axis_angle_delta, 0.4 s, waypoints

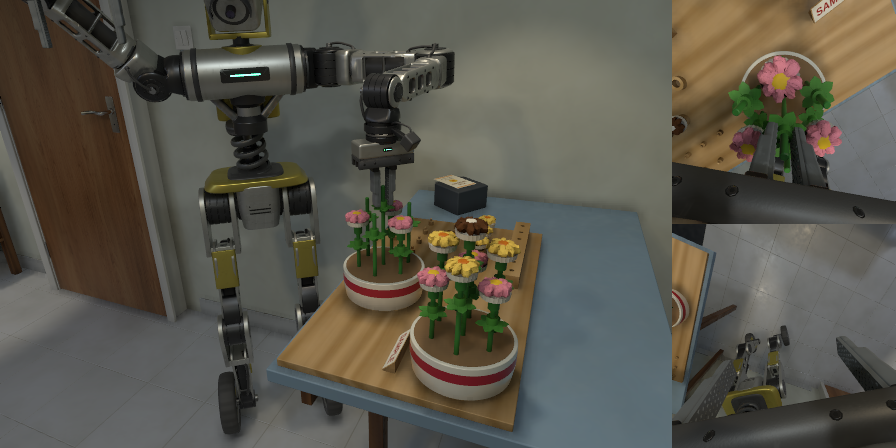R 401 -268 552, 0 0 -100, 0 -100 0, 110. L 488 236 232, 0 0 -100, 11 -99 0, 16. Base. Camera 1354 -16 572, -90 16 -40, 19 98 -4

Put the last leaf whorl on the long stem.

right position: 0.0 0.0 0.0
left position: 0.0 0.0 0.0; gripper: 5.6
base: 0.0 0.0 0.0
